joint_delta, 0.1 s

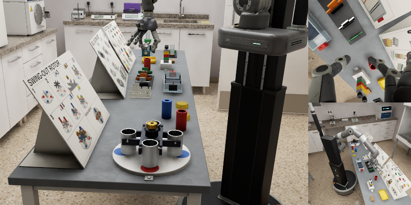R joints 94 53 -6 76 -10 60 -32, -33 -654 159, 0 1 -100, 6 -100 -1, 50, tips 0 -38 176, 30 124 157, 0 35 178, -30 124 157. Torso joints 914. Base. Camera 1376 660 519, -70 -63 -34, -67 74 2

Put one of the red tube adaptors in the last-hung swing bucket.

R532569496367482570454501t500500501i500500500m500500500r500500500 B500500500
